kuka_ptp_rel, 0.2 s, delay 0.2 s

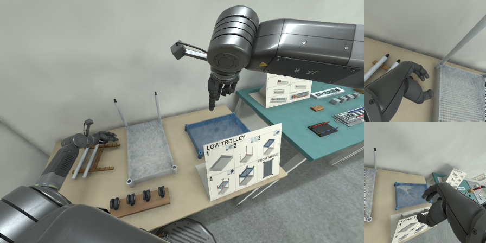R joints 114 12 -88 101 -102 92 -92, 432 48 468, 0 0 -100, 100 0 0, 44, tips 15 17 124, 24 77 125, 6 76 125, -10 40 66, -21 39 60. L joints -13 42 26 79 63 -47 49, 398 576 89, 51 -54 -66, -46 -83 32, 32, tips 16 -23 124, 24 -71 125, 7 -71 125, -10 -40 66, -21 -39 59. Torso joints 350. Base. Head 19 45. Camera 72 30 725, 66 23 -71, 33 -94 0

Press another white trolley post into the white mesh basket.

L: PTP_REL {A1 -0.32, A2 2.68, A3 -2.09, A4 1.97, A5 -8.38, A6 -8.79, A7 10.81}
L: GRIP(32.6)
